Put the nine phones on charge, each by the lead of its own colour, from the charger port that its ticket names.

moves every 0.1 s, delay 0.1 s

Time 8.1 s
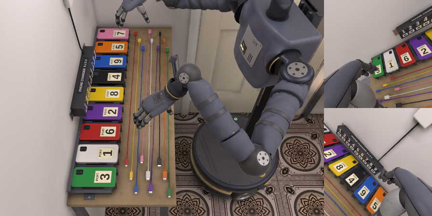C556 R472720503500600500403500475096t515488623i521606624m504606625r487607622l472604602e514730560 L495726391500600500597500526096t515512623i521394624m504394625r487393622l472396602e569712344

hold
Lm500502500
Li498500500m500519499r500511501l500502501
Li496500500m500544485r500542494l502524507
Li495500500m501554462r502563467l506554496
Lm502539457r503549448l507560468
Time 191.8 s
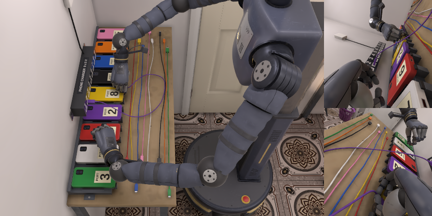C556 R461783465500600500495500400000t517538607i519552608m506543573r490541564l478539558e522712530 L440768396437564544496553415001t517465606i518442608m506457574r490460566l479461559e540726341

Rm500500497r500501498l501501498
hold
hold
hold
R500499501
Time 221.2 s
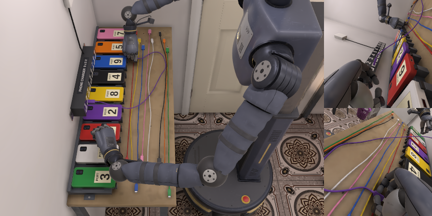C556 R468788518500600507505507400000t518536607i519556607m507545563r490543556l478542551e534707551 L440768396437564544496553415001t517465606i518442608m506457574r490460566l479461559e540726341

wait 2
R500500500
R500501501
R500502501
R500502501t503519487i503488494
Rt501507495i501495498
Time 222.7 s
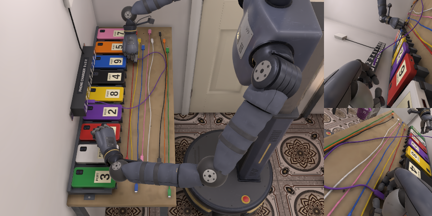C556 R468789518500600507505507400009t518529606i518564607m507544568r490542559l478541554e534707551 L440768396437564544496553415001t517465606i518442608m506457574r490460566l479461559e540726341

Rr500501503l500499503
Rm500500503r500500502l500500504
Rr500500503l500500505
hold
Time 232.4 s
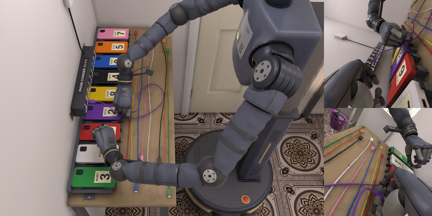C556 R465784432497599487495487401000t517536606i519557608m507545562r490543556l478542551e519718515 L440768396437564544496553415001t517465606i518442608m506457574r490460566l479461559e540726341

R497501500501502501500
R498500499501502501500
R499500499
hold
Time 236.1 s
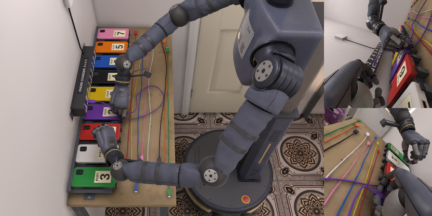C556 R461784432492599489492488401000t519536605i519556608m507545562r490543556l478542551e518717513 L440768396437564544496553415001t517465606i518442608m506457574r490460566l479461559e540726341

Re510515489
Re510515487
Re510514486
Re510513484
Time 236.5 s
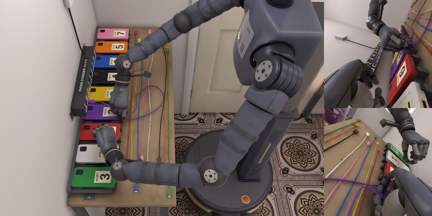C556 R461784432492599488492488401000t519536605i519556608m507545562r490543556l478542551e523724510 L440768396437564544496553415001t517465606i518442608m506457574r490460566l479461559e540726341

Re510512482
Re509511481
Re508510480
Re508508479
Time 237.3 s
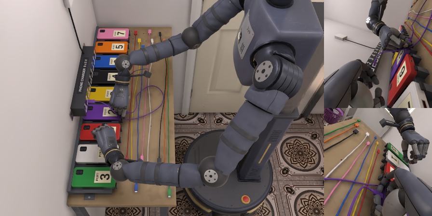C556 R461784432492599488492488401000t519536605i519556608m507545562r490543556l478542551e532734496 L440768396437564544496553415001t517465606i518442608m506457574r490460566l479461559e540726341

R495500501t501519489 L499500500498499498500i500499500
R498500501t500513493i502488492m500499504r500498502l500499501 L500497501496497495500e502490487
R500500501t499501499i500500497m500499509r500496505l501499504 L503493501494496491500
R502500501t499495501i499506500m499500508r500498508l501498508 L506490502492494489500
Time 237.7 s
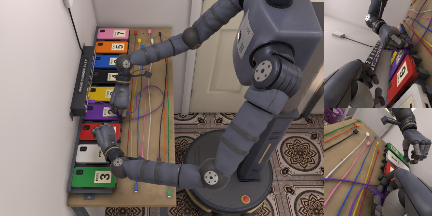C556 R461784432492599488492488401000t518536605i519557608m507544565r490542557l478541552e533734497 L441767396439569539501550413001t517465606i518441608m506457574r490460566l479461559e540724338

R502499501t499494501i499507500m499500507r500499507l501498506 L508488502491493487500
Rt499494502m500500506 L510488502491493486500
Rt500498501m500500502r500500502l500500502 L511488501491492487500
Ri500500501m500500501l500500501 L514489501492491488500e487456481
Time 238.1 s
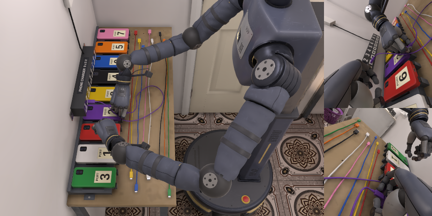C556 R461784433492599489491488401009t517530607i518564608m506544575r490540565l479539558e534735497 L445763396451584522518535408001t517465606i518441608m506457574r490460566l479461559e538711328

R502499500i500499500 L518493498495490490500e493460483
R503498500 L522497496498490492500
R504497500 L525499497499490494500e507482488
R505494500 L526499497500490495500e516498489
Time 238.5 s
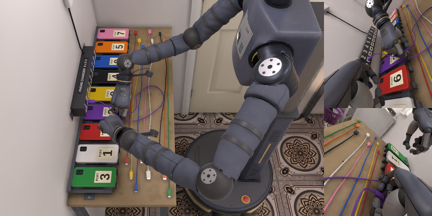C556 R462783433492599489491488401009t518530607i518564608m506544575r490540566l479539559e534735498 L453760395460591510536525410001t517465606i518441608m506457574r490460566l479461559e535694320

R507490500 L526499496500489496500e525512490
R508487500 L527500494500488496500e528516491
R510479503500501500500e501500518 L529501493500486496500
R513471507500502500500e499496531 L531502492500484496500
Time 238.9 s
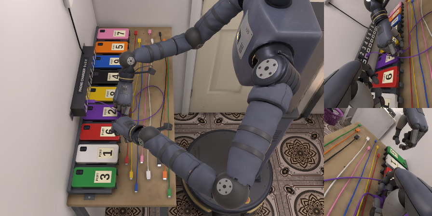C556 R465779432492599489491488401008t518530607i518564608m506544575r490540566l479539559e536737499 L466760392464593503552523418001t517465606i518441608m506457574r490460566l479461559e545697315

R516472518500505499500e504497539 L528504492500482495500
R518480531500510498500e515502539 L522506493500481495500
R517489541500513498500 L517508492500482495500
R515494548500516498500 L514509491500482495500
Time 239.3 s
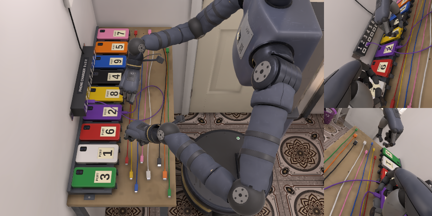C556 R472768443492599490480488403008t518530607i518564608m506544575r490540566l479539559e539736515 L477762388471596495573519435001t517465606i518441608m506457574r490460566l479461559e556702313

R514497551500517498500 L514509491500482495500
R514498551500517498500 L514509492500482495500
R514498551501517498500 L514510492500482495500
R513498552501517498500 L515510492500482495500
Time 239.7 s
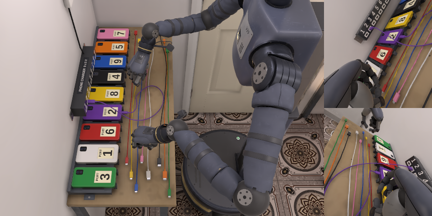C556 R479766465492599492455489411008t518530607i518564608m506544575r490540566l479539559e554738531 L484767384481598489590513457001t517465606i518441608m506457574r490460566l479461559e560706314

R511498552501517498500e533495527 L517512491500482495500
R510497552501517498500e532493524 L518513491500483494500
R510497552501517498500e531490523 L520514492499483494500
R510498552501517498500e530488522 L521515492499484495500
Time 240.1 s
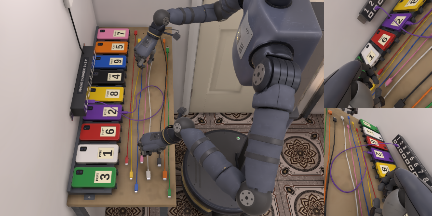C556 R484765488493600495434491426008t518530607i518564608m506544575r490540566l479539559e569735544 L492772380493599485598505483001t517465606i518441608m506457574r490460566l479461559e564711316

R510498552500517498500e529488520 L518513494500488497500
R510497552500517498500e528487518 L512508495500492498500
R509497552501517498500e527486515 L506504498500495498500
R509498552501517498500e525487512
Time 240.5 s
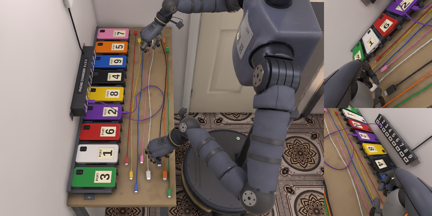C556 R489764511495600497416494446008t518530607i518564608m506544575r490540566l479539559e582730553 L499777377500599485600500500001t517465606i518441608m506457574r490460566l479461559e567714317

R509499552501517498500e524488509
R510501552501517498500e522490507
R511504552501517498500e521492504
R511507551501517498500e518495501
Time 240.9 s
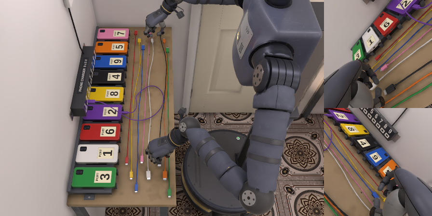C556 R493764535497600498405497469008t518530607i518564608m506544575r490540566l479539559e593725557 L499777378501599485600500501001t517465606i518441608m506457574r490460566l479461559e567715318

R510510549501516498500e515497498
R510511546501515498500
R508509536501512498500
R505506524501508499500
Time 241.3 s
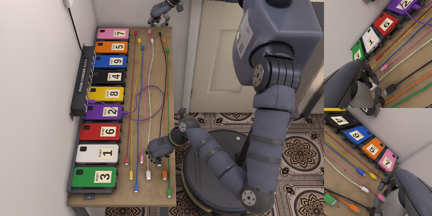C556 R498768555500600499400499493008t518530607i518564608m506544575r490540566l479539559e601723557 L499777378500599485600500501001t517465606i518441608m506457574r490460566l479461559e567715318

R503503512501504500500
R501501503500502500500
hold
hold
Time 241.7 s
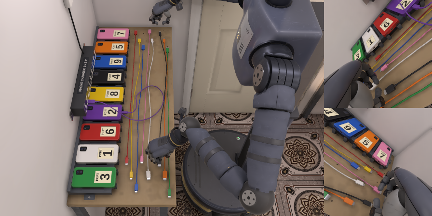C556 R499769560500600500400500499008t518530607i518564608m506544575r490540566l479539559e602723556 L499777378501599485600500501001t517465606i518441608m506457574r490460566l479461559e567715318

R500505500501499500500t500502500i500497500 L500502501
R500511499501498500500t500502499i500498499m500500499 L500506503
R500519499500497500500t501509496i502492496m500500497r500501498l500500498 L500510507
R500525498500496500500t500503499i500498499m500500499r500501500l501500500 L500513509500501501500
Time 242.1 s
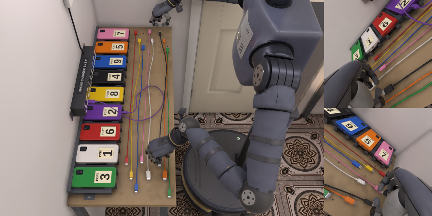C556 R499772560500600500400500497006t518532606i518561607m506544574r490540566l479539559e602723556 L499779379501599485600500501001t517465606i518441608m506457574r490460566l479461559e567716318

R500529499500496500500t500507497i501493497m500500499r500500499l500500499 L500515510
R501529499500497500500t499498502i499501502m500500502r500500501l500500501 L501516508
R501525499500498500500t500502499i500497499m500500501 L501515506
R500519499t501509496i502490496m500500498r500500498l500500498 L500514503
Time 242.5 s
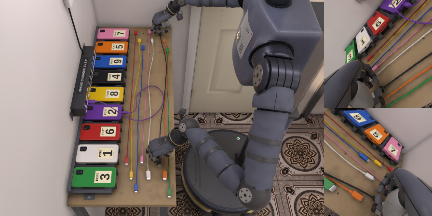C556 R499785559500600500400500491000t518537605i519557606m506543573r490540565l478539559e601726554 L499785382500599485600500500001t517465606i518441608m506457574r490460566l479461559e567721322

R500513499t500498501i500502501m500500501r500500501l500500501 L500511502e497504503
R500509500i499505503 L500508500
R500505500 L500505500
R500503500 L501504500
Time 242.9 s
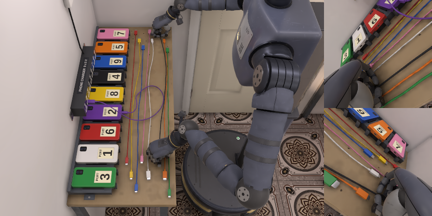C556 R499790559500600500400500491000t518536605i519556606m506543574r490540566l478539560e600728553 L499789383499599485600501500001t517465606i519441607m506457574r490460566l479461559e566723324

Rt500499501i499503502
L501503500499500499500
Rt500503501i500498502 Lt500497500i500503501
Rt500504501i500497502 Lt500496500i500504501
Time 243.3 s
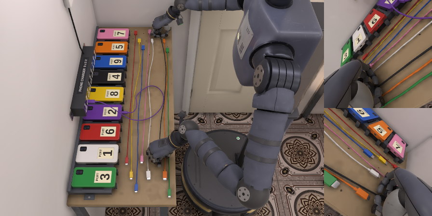C556 R499790559500600500400500491000t517536606i519557606m506543574r490540566l478539560e600728552 L499789383499599484600501500001t517465606i519441607m506457574r490460566l479461559e567723324

Ri500497501 Li500504501
Rt500504500i500496500 Li500504500
Rt500504500i500496500 L502504500t500497500i500504500
Li500504500
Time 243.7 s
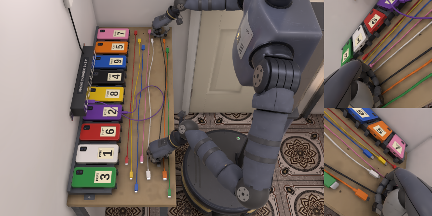C556 R498790559499600500400499491000t517540607i519554607m506543574r490540566l478539560e600728552 L498789383499599484600501500000t517461606i519445607m506457574r490460566l479461559e566723324

Rt500504500i500498500 Lt500497500i500504501
Rt501504497i501496498m500500499r500500499l501500499 Lt500496500
Rt502512492i503488493m500500497r500500497l501500497 Li500504500
Rt503519486i504482487 Lt501496497i501504498
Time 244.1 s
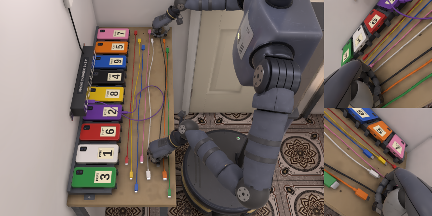C556 R498790559499600500400499491000t518541607i519554608m506543574r490540566l479539559e600728552 L498789383499599484600501500000t517460607i519446608m506457574r490460566l479461559e566723324

Rt503521485i504481486m500500497r500500497l501500497 Lt502488492i502512493m500500498r500500498l500499498
Rm500500497r500500497 Lt503481486i504518487m501500497r500500497l501500497
Rm500500497r500500497l501500498 Lt503479485i504520486m501500497r500500497l501499497
R502504500500499499500m500500497r500500497l500500498 Lm500500497r500500497l501499498
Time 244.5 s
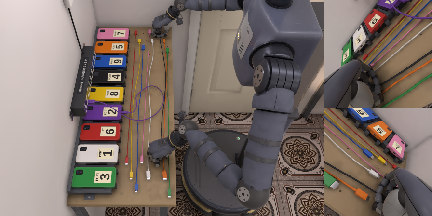C556 R498790559499600500400499491000t518541606i519554607m506543570r490540562l479539556e600728552 L498789383499599484600501500000t518459606i520446607m506457571r490460563l479461557e566723324

Rm500500497r500500497l500500498 L502503500m500500497r500500497l500500498
R502501499m500500497l500500498 L502501500m500500497r500500497l500500498
R502497499m500500497r500501497l500501498 L502497500500500499500m500500497r500500497l500500498
R501492499m500500497 L501491500m500500497r500499497l500499498
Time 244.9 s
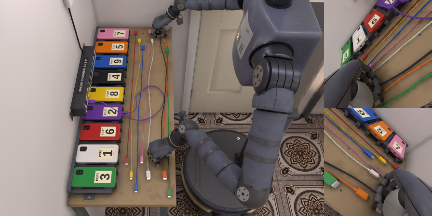C556 R499790559500600500400500490000t518541606i519554607m507543566r490540559l479539553e600728553 L499789383499599484600500500000t518459606i519447607m507457568r490460560l479460554e566723324

R500487499t502517489i503484490m500501498l500501498 L500487501m500500497l500499498
R500488499t501512492i502488493m500501498r500501498 L500488501t503483488i504516489m500500497r500499498l500499498
R500491500t501509494i501491495l500501499 L500491500t502487492i503512493m500500497r500499498l500499498
R500495500t501510494i502490495m500501499r499501499 Lt501490494i502509495m500499498
